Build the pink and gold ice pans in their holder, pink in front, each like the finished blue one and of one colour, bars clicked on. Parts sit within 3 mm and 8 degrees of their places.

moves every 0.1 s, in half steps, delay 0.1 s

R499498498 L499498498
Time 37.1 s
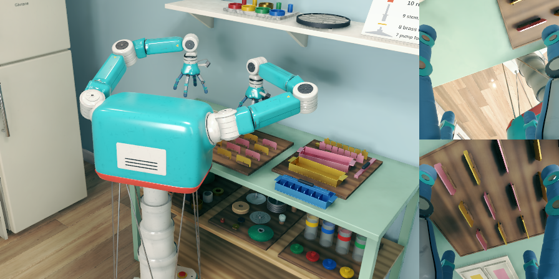C526 R552702724500600500404499527126t500427623i572500623m500572623r428500623e593662665 L482686751500600500596500473126t500573623i573500623m500427623r427500623e411646749

B500500498
B499500494
B497500486
R500496496 L500496496 B496500479
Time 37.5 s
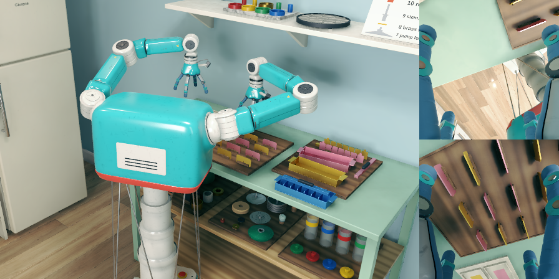C526 R552703723499600500404500527126t500427623i572500623m500572623r428500623e593662664 L482686751500600500596500472126t500573623i573500623m500427623r427500623e411646749

B495499472
R501496497 L501496497 B494498467
B493497460
R501498497 B492496454
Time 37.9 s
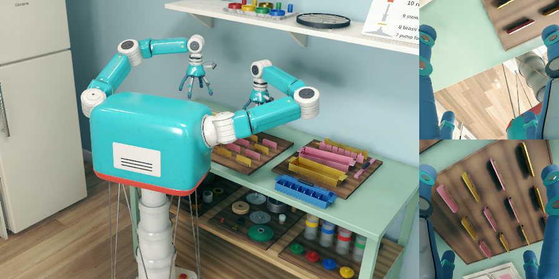C526 R556702712500600500406500535126t500427623i572500623m500572623r428500623e592662652 L489686746500600500593500464126t500573623i573500623m500427623r427500623e417646749

L501498497 B490495447
B489494440
B489492431
R502498499 L502498499 B488491425
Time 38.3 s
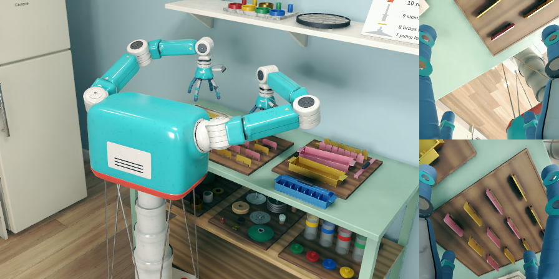C526 R560702693500600500412500548126t500427623i572500623m500572623r428500623e588662630 L498686736500600500588500452126t500573623i573500623m500427623r427500623e427646750

B486489420
B485487414
R499496498 L499496498 B484485408
R501498497 L502498499 B483483401
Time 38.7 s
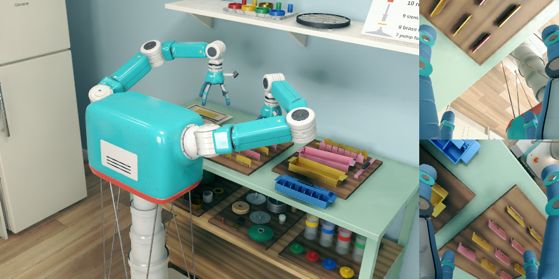C526 R563702669500600500423499563126t500427623i572500623m500572623r428500623e579662602 L510686722500600500577500436126t500573623i573500623m500427623r427500623e442646749

B483481395
R499498498 B484479392
R500498500500502500500 L500498500500502500500 B484477389
B485475387
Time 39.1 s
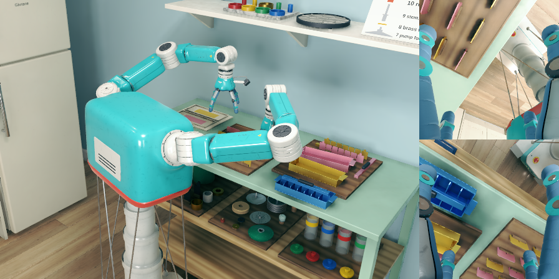C526 R558702633500600500442499582126t500427623i572500623m500572623r428500623e553662561 L521686698500600500557500418126t500573623i573500623m500427623r427500623e464646741

B486472388
L500498500 B487470390
B488467389
B490466390
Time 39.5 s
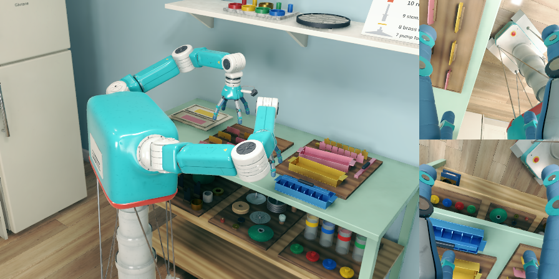C526 R546702602500600501464499593126t500427623i572500623m500572623r428500623e523662534 L526686674500600500535500406126t500573623i573500623m500427623r427500623e482646730

B491464392
B491462395
R500498500 B490459399
B490457401
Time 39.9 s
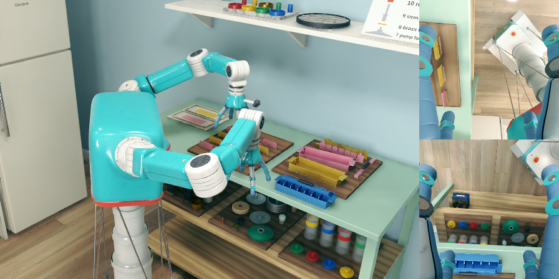C526 R530702577500600501487499599126t500427623i572500623m500572623r428500623e492662516 L527686652500600500513500401126t500573623i573500623m500427623r427500623e497646716

B491455405
B492453408
B492451417
B492449429
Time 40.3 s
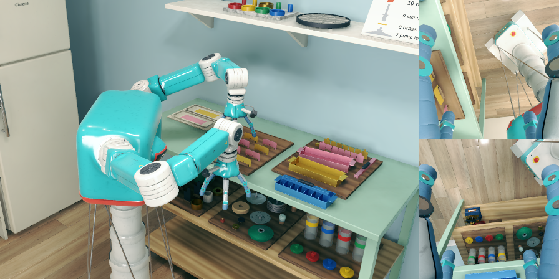C526 R512702558500600501508499600126t500427623i572500623m500572623r428500623e462662506 L525686632500600500492500400126t500573623i573500623m500427623r427500623e508646701

R502498503500498500500 B492447434
B493446434
B494444442
B495442461
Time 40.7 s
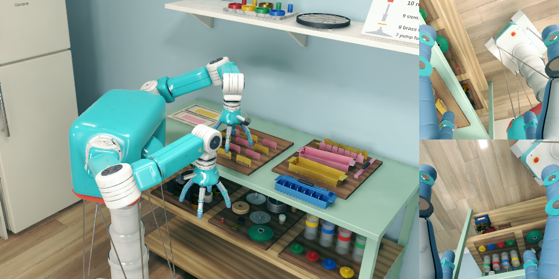C526 R497702548500600501522499598126t500427623i572500623m500572623r428500623e444662504 L521686619500600500477500403126t500573623i573500623m500427623r427500623e514646692

R503498505 L502498503500498500500 B496439480
L501496506 B496439483
L494496501 B496438486
R496496498 B498437495
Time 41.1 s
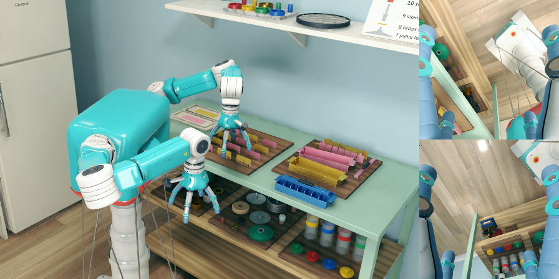C526 R491703543500600501528499596126t500427623i572500623m500572623r428500623e431662503 L519686613500600500471500404126t500573623i573500623m500427623r427500623e518646684

B505436490
B520435488
B534435480
B541436471
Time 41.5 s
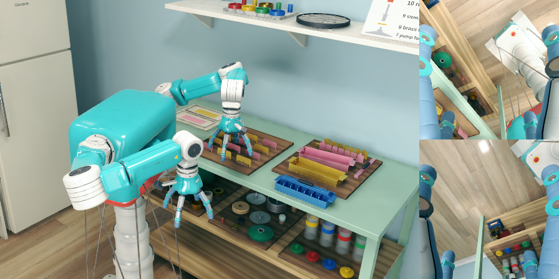C526 R488702535501600500537499593126t500427623i572500623m500572623r428500623e426662501 L523686602501600500463500407126t500573623i573500623m500427623r427500623e526646675

B540436471
B532435484
B517434503
hold
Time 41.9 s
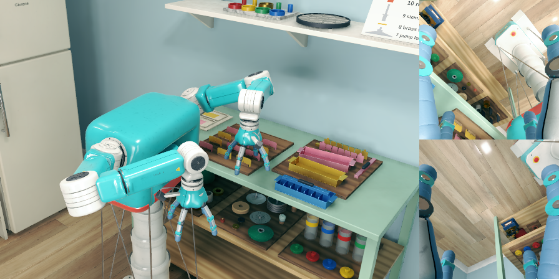C526 R492703521500600501549499587126t500427623i572500623m500572623r428500623e423662496 L535687582500600500450500413126t500573623i573500623m500427623r427500623e548646652

L491492508
R500496504
R506500499
hold
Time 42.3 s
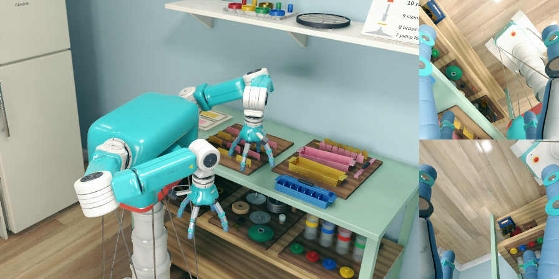C526 R498703524500600501544499590126t500427623i572500623m500572623r428500623e432662494 L537687588500600500456500410126t500573623i573500623m500427623r427500623e547646658

R491496501
hold
hold
hold
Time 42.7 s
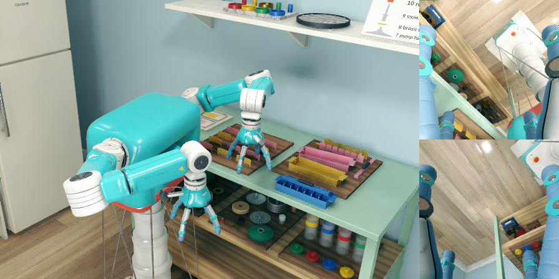C526 R496703523500600501546499589126t500427623i572500623m500572623r428500623e429662494 L536686586500600500454500411126t500573623i573500623m500427623r427500623e548646656

L510504517t500498500i498500500m500502500r502500500 B500500498
R493496500 L527514533500504500500t500490500i490500500m500510500r510500500
R494500494500502500500 L549524539500508500500t500488500i488500500m500512500r512500500
R488500496500504500500 L560530550500506500500t500489500i489500500m500511500r511500500
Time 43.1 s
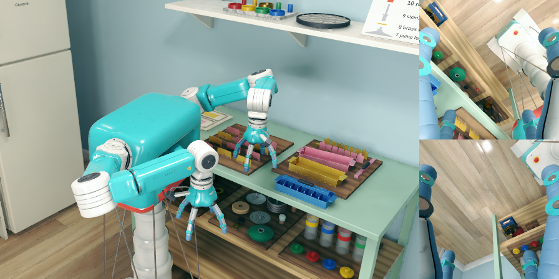C526 R497703522500600501546500589126t500427623i572500623m500572623r428500623e432662494 L542689590500600500452500412120t500567624i567500624m500433624r433500624e551647660

R490492506499500498500 L560526569499504498500t500492500i491500500m500509500r509500500
R506494506 L571532576500504500500t500494500i496500500m500504500r504500500
R513500502 L577536571i496500500m500504500r504500500
L571534569500504500500t500495501i483500500m500517500r517500500
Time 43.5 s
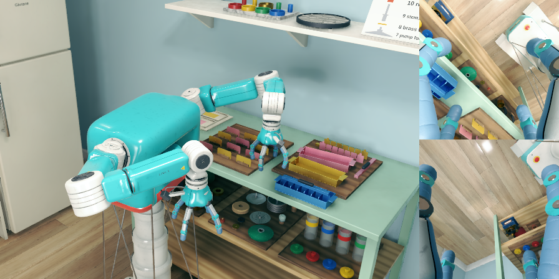C526 R495702522501600500547499589126t500427623i572500623m500572623r428500623e428662494 L556696604500600500449500414100t500556624i557500623m500443624r443500623e559652674

R499496503500498500500 L566530572500506500500t500503500i498500500m500502500r502500500
L565530571500506500500t500495500i489500500m500511500r511500500
L570534567t500501499i507500499m500493499r493500499
L570536567500504500500
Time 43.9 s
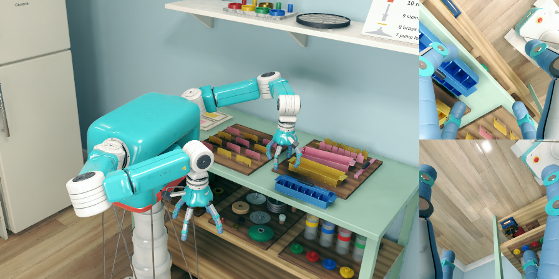C526 R495702523500600500546499589126t500427623i572500623m500572623r428500623e428662495 L573705621500600500445500416087t500553624i548500624m500452624r452500624e563660693

L569532568500506500500
L569532568502506499500e499514549
L569532566501504497500
L568532567499504498500
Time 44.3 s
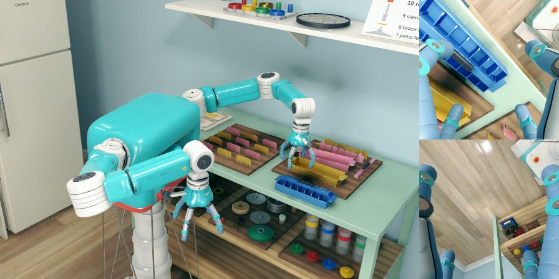C526 R495702523500600500546499589126t500427623i572500623m500572623r428500623e428662495 L589713636500600500442500419097t500555623i555500623m500445623r445500623e564664704

L569534568500506500500
L569534568500506500500
L568532567500504500500
L569532566500504500500
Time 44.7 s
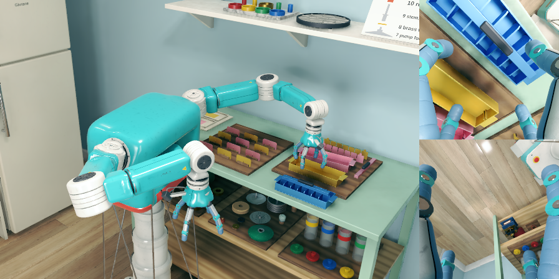C526 R495702523500600500546499589126t500427623i572500623m500572623r428500623e428662495 L604721651500600500439500421097t500555623i555500623m500445623r445500623e563669711

L567532565499506498500
L562534561499506498500
L547532547
L529528529502502499500
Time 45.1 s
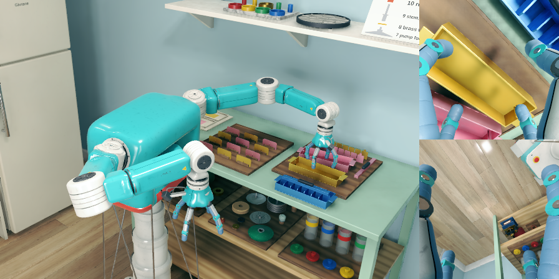C526 R495702523500600500546499589126t500427623i572500623m500572623r428500623e428662495 L617729664500600499436499423097t500555623i555500623m500445623r445500623e563674712

L513514513
L502502503
hold
hold
